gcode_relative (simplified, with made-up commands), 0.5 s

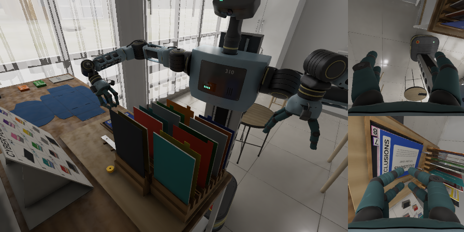R 336 -447 114, 6 74 -67, -8 67 74, 7, tips 19 -11 130, 19 12 131, -19 12 131, -19 -11 131. L 273 298 234, 0 0 -100, 0 -100 0, 112, tips 19 66 131, 19 -66 131, -19 -66 131, -19 66 131. Base. Camera 854 209 576, -72 -42 -55, -53 85 5

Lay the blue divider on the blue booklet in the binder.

T1 G91 G1 X-13.3 Y88.3 Z66.5 A-15.8 B-7.3 C21.3 S7.4
T1 M100 (thumb) 0.0 0.0 1.0
T2 G91 G1 X0.1 Y0.3 Z-0.1
